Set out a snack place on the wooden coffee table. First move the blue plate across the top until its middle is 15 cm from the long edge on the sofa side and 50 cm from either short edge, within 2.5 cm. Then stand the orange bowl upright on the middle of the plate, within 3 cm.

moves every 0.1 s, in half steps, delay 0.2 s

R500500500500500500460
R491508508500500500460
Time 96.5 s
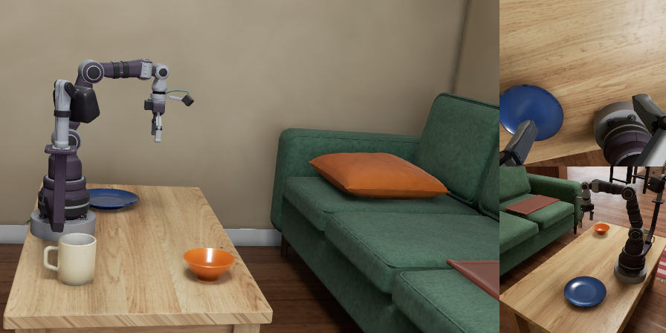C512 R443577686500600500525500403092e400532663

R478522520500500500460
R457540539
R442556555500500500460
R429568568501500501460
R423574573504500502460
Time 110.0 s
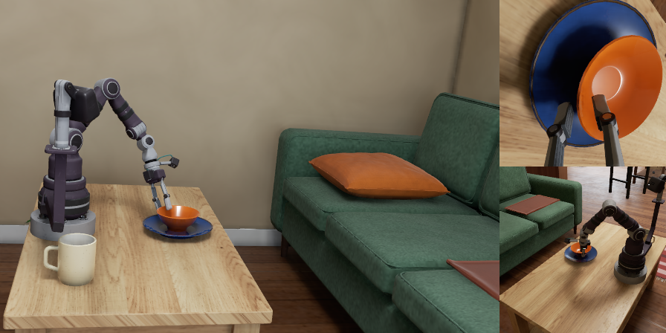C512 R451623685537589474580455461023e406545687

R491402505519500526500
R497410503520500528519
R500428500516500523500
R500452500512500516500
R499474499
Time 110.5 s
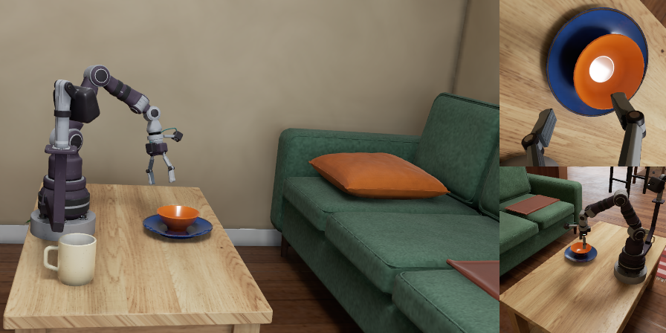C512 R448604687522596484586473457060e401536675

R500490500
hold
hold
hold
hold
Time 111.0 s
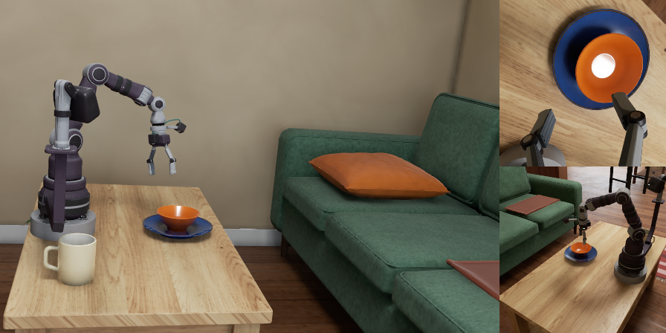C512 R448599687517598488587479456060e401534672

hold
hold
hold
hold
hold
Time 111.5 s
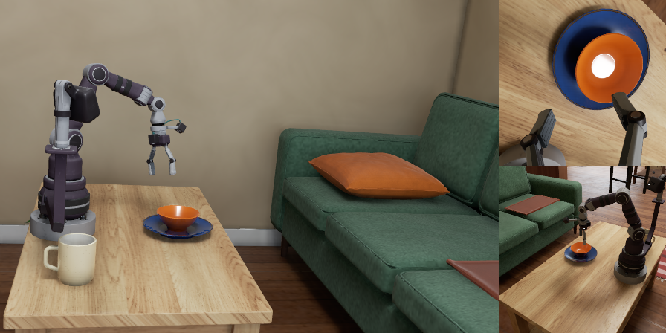C512 R448599687517598488587479456060e401534672

hold
hold
hold
hold
hold
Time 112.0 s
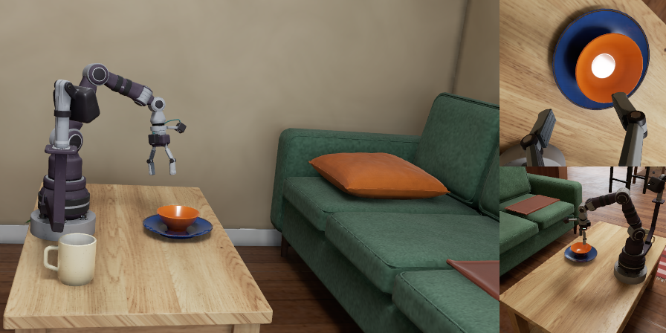C512 R448599687517598488587479456060e401534672

hold
hold
hold
hold
hold
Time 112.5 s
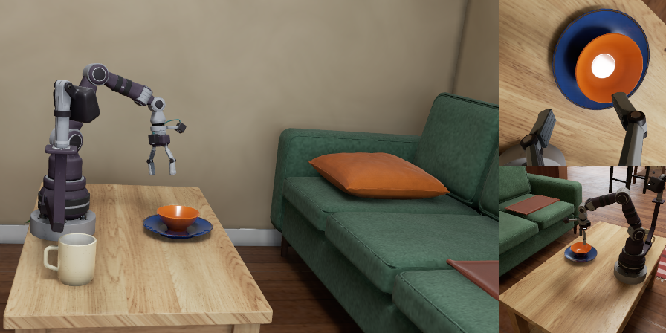C512 R448599687517598488587479456060e401534672

done
